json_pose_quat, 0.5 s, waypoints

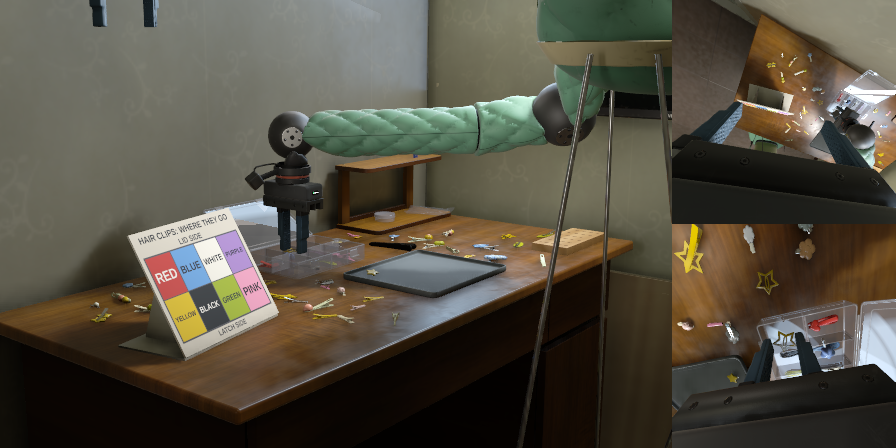R 732 -315 57, 0 0 -100, 97 -22 0, 31. L 849 -7 471, 0 0 -100, 0 -100 0, 110. Base. Camera -111 1153 450, 45 -87 -20, -89 -46 0
{"right": {"position": [0.732, -0.315, 0.057], "rotation": [0.001, 0.782, 0.624, 0.000], "gripper": 0.031}, "left": {"position": [0.849, -0.007, 0.471], "rotation": [0.001, -1.000, 0.000, 0.001], "gripper": 0.110}, "base": [0.000, 0.000, 0.000]}

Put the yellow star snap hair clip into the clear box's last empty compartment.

{"right": {"position": [0.732, -0.316, 0.024], "rotation": [0.001, 0.782, 0.623, 0.000], "gripper": 0.029}, "left": {"position": [0.849, -0.006, 0.470], "rotation": [0.001, -1.000, -0.001, 0.000]}}
